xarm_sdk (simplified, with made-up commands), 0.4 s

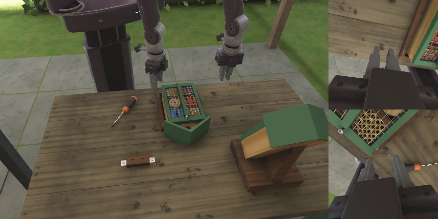R 336 40 125, 0 1 -100, 57 -82 0, 40. L 480 283 153, -1 0 -100, -40 -92 0, 17. Base. Camera 1026 -342 763, -60 36 -71, 52 86 0
right.set_servo_cartesian([335.6, 40.1, 125.0, -179.7, -0.4, 34.7])
right.set_gripper_position(365)
left.set_servo_cartesian([480.4, 282.9, 153.3, 179.8, 0.3, -23.6])
left.set_gripper_position(149)
base.move(0.0, 0.0, 0.0)

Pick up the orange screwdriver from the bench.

right.set_servo_cartesian([331.6, 10.1, 125.0, -179.7, -0.6, 52.7])
right.set_gripper_position(410)
left.set_servo_cartesian([480.5, 283.0, 153.2, 179.8, 0.3, -23.6])
